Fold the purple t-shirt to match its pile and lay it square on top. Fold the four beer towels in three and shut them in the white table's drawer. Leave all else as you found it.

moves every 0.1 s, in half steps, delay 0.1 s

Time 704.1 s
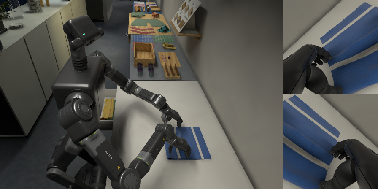C538 R557721404500600500600500504072t515503625i521590625m504590626r487591622l472593608e487678338 L555721454501600500400501495072t515497624i521410626m504409625r487409621l473411609e479685512

hold
hold
hold
L502500501
R500500500 L504500500
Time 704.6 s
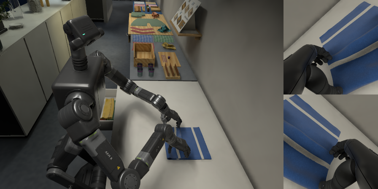C538 R557721404500600500600500504072t515503625i521590625m504590626r487591622l472593608e487678338 L555721454500600500400500495072t515497624i521410626m504409625r487409621l473411609e479685512

R503502499 L509502500
R504504500500498500500 L509504500
R504506502 L509506500
R502510501 L508508501
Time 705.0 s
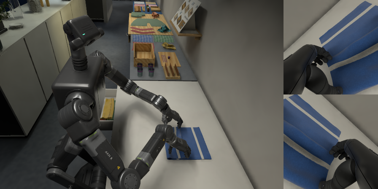C538 R558722404500600500600500504072t515503625i521590625m504590626r487591622l472593608e487678338 L557722454500600500400500495072t515497624i521410626m504409625r487409621l473411609e480685512

R500514500 L504514502
R500514500 L500514500
R497510501 L496512500
R493504501 L493506501
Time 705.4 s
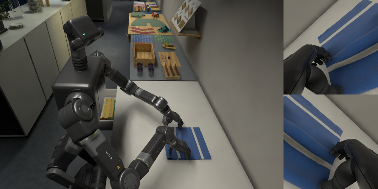C538 R558725404500600500600500505072t515503625i521590625m504590626r487591622l472593608e487679339 L558725454500600500400500495072t515497624i521410626m504409625r487409621l473411609e480686511

R489500500 L487502501
R487500501501500498500 L480498500
R485500500 L478498501
R483498499 L478498499
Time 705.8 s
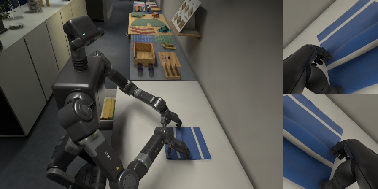C538 R556726404501600500600499505073t515503625i521590625m504590626r487591622l472593608e486680338 L555726454500600500400500495072t515497624i521409626m504409625r487409621l473411609e478686511

R485496500499500497500 L478498499499500497500
R485498500 L479498497
R485498500 L480498500499500497500
R485498500501500498500 L480498500501500498500
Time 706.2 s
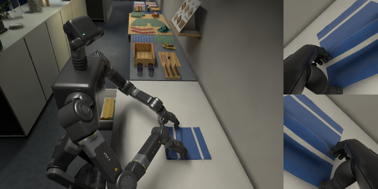C538 R554726404502600500600498505073t515503625i521590625m504590626r487591622l472593608e484680337 L551726453502600500400502495072t515497624i521409626m504409625r487409621l473411609e475688513

R485498500500500496500 L480496500500500496500
R485496500501500494500 L480496500501500494500
R485494500501500492500 L482496501501500494500
R487494501501500492500 L485494500501500492500
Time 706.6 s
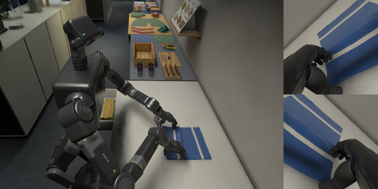C538 R551725404505600500600495505073t515503625i521590625m504590626r487591622l472593608e482681335 L547725453505600500400505495072t515497624i521409626m504409625r487409621l473411609e472689514

R491494500 L489492500
R496492500499500497500 L494492499499500497500
R498488499 L497488501
R498484499 L499484502
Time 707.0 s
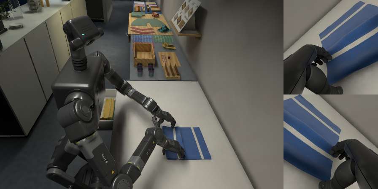C538 R549724404509600500600491505073t515503625i521590625m504590626r487591622l472593608e480682334 L546724453509600500400509495072t515497624i521409626m504409625r487409621l473411609e470689515

R500482500499500502500 L500482500e512492503
R499482502 L500484500501500503500
R499484502501500503500 L499486502
R499490502 L500488500
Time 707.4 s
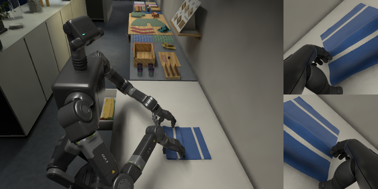C538 R549721404508600500600492505073t515503625i521590625m504590626r487591622l472593608e481681334 L546721453507600500400507495072t515497624i521409626m504409625r487409621l473411609e472688516

R500494500 L498492499499500502500
hold
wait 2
R502496501t500505500i500494500m500495500r500494500l500495501 L502498501t500493500i500504499m500506500r500506500l499504500
R504496500499500502500t500511500i500489500m500489500r500489500l500489501 L506496501t500487500i500510499m500511500r500512500l499510500
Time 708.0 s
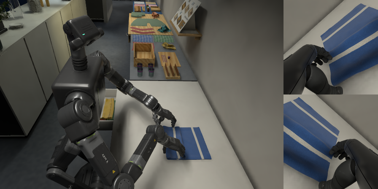C538 R550720404507600501600493504073t515503625i521590625m504590626r487591622l472593608e481681334 L546720453506600500400506495072t515497624i521409626m504409625r487409621l473411609e473688516

R509494500t500511500i500488500m500488500r500488500l500488501 L513494501t500487500i500512500m500512500r500512500
R513494501499500502500t500511500i500488500m500488500r500488500l500488500 L517494501499500502500t500488500i500513500m500512500r500512500l500505498
R519494502499500502500t500510500i500495500m500495500r500495500l500495500 L522494501t500497500i500502500m500501500r500505500l500501499
R522494501498500504500t500503500i500495500m500495500r500495500l500496500 L524494500501500503500t501486498i500507499m500503499r500504500l500503500
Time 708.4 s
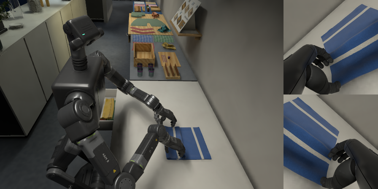C538 R551719404506600500600494504048t515514625i521577625m504578626r487578622l472579609e483680335 L548719453506600500400506495046t515483624i521422625m504422625r487422621l473421609e474687515

R522494501500500504500t500503500 L526496501500500504500t500499500i500503500m500503500r500502500l500504500
R522496501i500497500e519488506 L526494501t500496500m500503500l500503500
R522496501501500503500t501509498i500494499m500497499 L525496503500500504500t501485497i500509499m500506500
R522496501500500504500t500502500i500499500m500499500 L525496503t499502500i500499500m500499500
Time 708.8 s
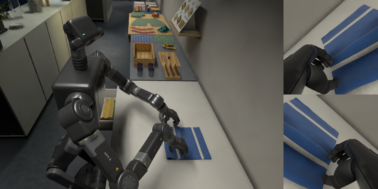C538 R556719404503600500600497504038t515519625i521572625m504573626r487573622l472575609e486678337 L554719453503600500400503495036t516477624i521427625m504426625r487426621l473425609e478686513

R522496501500500504500i500501500 L526496501498500504500t499505501i500499501m500501501
R522498501498500504500m500501500 L526498501498502504500i500496501
R523498502498500504500i500502500 L528498502500500504500
R523500502500500504500 L528500502500500504500
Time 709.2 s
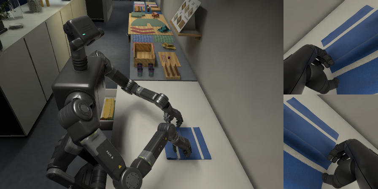C538 R561719404500600500600500504035t515522625i521572625m504572625r487573622l472575609e490677339 L560719454500600499400500496035t515477624i521428626m504427626r487426621l473425609e482684511

R523502502500500504500 L528502502500500504500
R523502502500500504500 L528502502500500504500
R519506502500500504500 L522504501
R513508499500500504500 L515508500499500502500
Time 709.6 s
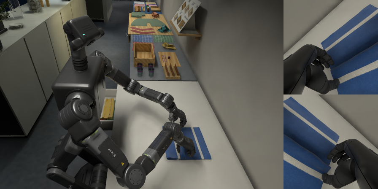C538 R566719405496600499600504505036t515521625i521573625m504572625r487573622l472575609e493675343 L566720454496600500400496496036t515478624i521428625m504428626r487426621l473425609e486682508

R509516500 L510518502500500504500
R506522501499500502500 L506522501
R502524501499500502500 L502522501
R500516500 L498518499
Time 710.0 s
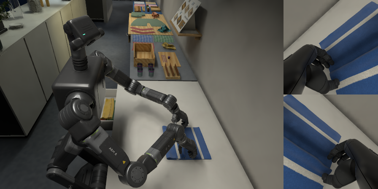C538 R569723405493600499600507505036t515521625i521573625m504572625r487573622l472575609e494676345 L568723454493600500400493496036t515478624i521428625m504428626r487426621l473425609e487681505

R497512501 L497512501
R497508501 L497508501
hold
L498500499
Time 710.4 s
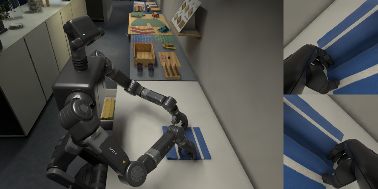C538 R569726405493600499600507505036t515521625i521573625m504572625r487573622l472575609e493677346 L569726454494600500400493496036t515478624i521428625m504428626r487426621l473425609e487682505

hold
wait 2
R497498501t500506500i500495500m500495500r500495500l500495500 Lt500494500i500505500m500506500r500505500l500505500
R496498500
Rt500506500i500495500m500495500r500495500l500495500 L497498501i500505500m500506500r500505500l500505500
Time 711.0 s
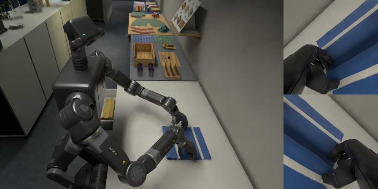C538 R569727405493600499600507505034t515522625i521572625m504572625r487572622l472574609e493677346 L568727454494600500400494496034t515477624i521429625m504429626r487427621l473426609e487682505

R494498499501500498500t500505500i500495500m500495500r500495500l500495500 L496498500t500495500i500505500m500506500r500505500l500505500
R494498499t500505500i500495500m500495500r500495500l500495500 Lt500496500i500505500m500506500r500505500l500505500
R494500499501500498500t500505500i500495500m500495500r500495500l500494500 L496498500501500498500t500496500i500505500m500506499r500505500l500505500
R496498500t500505500i500495500m500495500r500495500l500494500 L496498500t500496500i500505500m500506499r500505500l500505500
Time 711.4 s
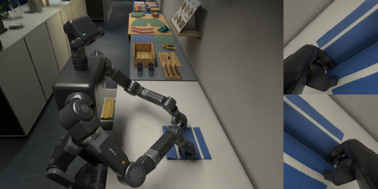C538 R568727405494600499600506505020t515530625i521565625m504564625r487565622l472567609e493677345 L568727454494600500400494496019t515471625i521436625m504437626r487434621l473433609e486682505

R496498500t500505500i500495500m500495500r500495500l500494500 Lt500495500i500505500m500506500r500505500l500505500
Rt500505500i500495500m500495500r500495500l501494500 L497498501498500499500t500495500i500506500r500505500l500505500
Rt500505500i500495500m500495500r500495500l501494500 Lt500495500i500506500m500505500r500505500l500505500
Rt500505500i500495500m500495500r500495500l500494500 Lt500494500i500506500m500506500r500505500l500505500
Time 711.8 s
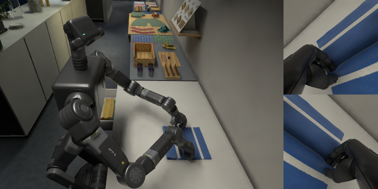C538 R568727405494600500600506505008t515536625i521559626m504558625r487559622l472560609e492677345 L568727454495600500400495496009t515466625i521441626m504444626r487441622l473439609e486683505

Rt500506500i500494500m500495500r500495500l500494500 Lt500493499i500507499m500506499r500505500l500505500
Rt500508499i500493499m500494499r500495500l500494500 Lt500493499i500507499m500506499r500505500l500505500
Rt500509499i500492499m500494500r500495500l500495500 Lt500496499i500507499m500506499r500505500l500505500
Rt500504498i500491498m500493499r500494500 Lt500494499i500503499m500503499r500506500l500506500
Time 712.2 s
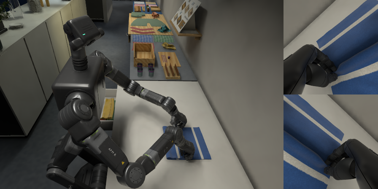C538 R568727405494600500600506505003t515537626i522555627m504555626r487553622l472552610e492677345 L568727454495600499400495496002t515464625i521447626m504448626r487447622l473445609e486683505

Rt500506498i499495499m500494499 Lt502480493i499510496m500506496
Rt501521493i498489496m501493496 Lt503466486i498515493m501509494
Rt503536486i497484493m501491494 Lt505458479i498520490m501512493
Rt505545479i498478490m501489493
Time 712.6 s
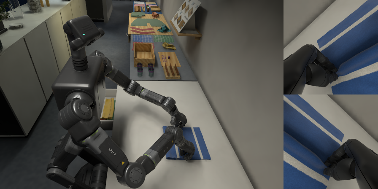C538 R568727405494600500600506505002t515535626i521552626m503552627r487547622l472549610e492677345 L568727454495600499400495496000t515465626i521450626m504449626r487452622l473451609e486683505

Li498520490
hold
R497498501501500498500i500476489
R496494500500500496500 L497494501502500496500
